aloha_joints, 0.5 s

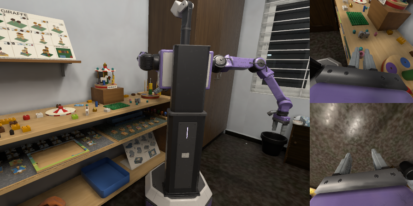R joints 148 84 -78 67 48 -41 -25, -15 -729 652, 0 0 -100, 100 7 0, 60. L joints 100 11 57 105 -4 -154 86, 323 164 871, -27 83 -49, 94 33 4, 17. Torso joints 706. Base. Camera -1057 263 1120, 97 -7 -24, -6 -100 3
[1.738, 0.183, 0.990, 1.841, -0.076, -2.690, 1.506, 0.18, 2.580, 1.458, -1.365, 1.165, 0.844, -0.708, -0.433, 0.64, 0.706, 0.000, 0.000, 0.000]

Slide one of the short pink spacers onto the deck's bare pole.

[1.837, 0.332, 1.167, 2.058, -0.815, -2.828, 0.643, 0.00, 2.579, 1.456, -1.366, 1.168, 0.847, -0.708, -0.435, 0.64, 0.706, 0.000, 0.000, 0.000]
